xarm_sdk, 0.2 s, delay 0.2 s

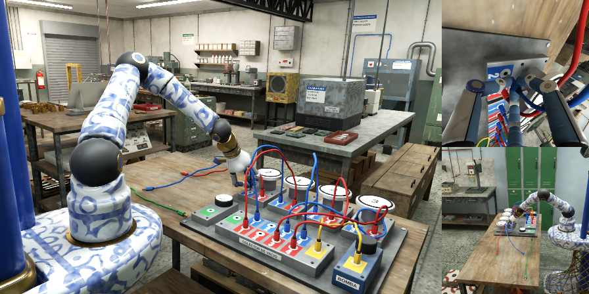R 617 -42 937, 55 -14 -83, 77 -29 56, 10, tips 0 -15 143, 11 4 144, -11 4 144. Base. Camera -281 -651 1363, 74 62 -26, 65 -76 3
arm.set_servo_cartesian([616.7, -42.2, 937.5, 145.8, -2.9, 71.2])
arm.set_gripper_position(58)
arm.move_thumb(0.0, -15.1, 143.3)
arm.move_index(11.4, 3.5, 144.4)
arm.move_middle(-10.9, 3.8, 144.1)
base.move(0.0, 0.0, 0.0)

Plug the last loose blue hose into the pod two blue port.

arm.set_servo_cartesian([616.1, -42.5, 927.5, 146.5, -3.4, 71.2])
arm.set_gripper_position(35)
arm.move_thumb(0.0, 0.0, 135.1)
arm.move_index(-14.1, -8.1, 126.3)
arm.move_middle(14.2, -8.1, 126.2)
base.move(-0.1, -0.2, 0.0)
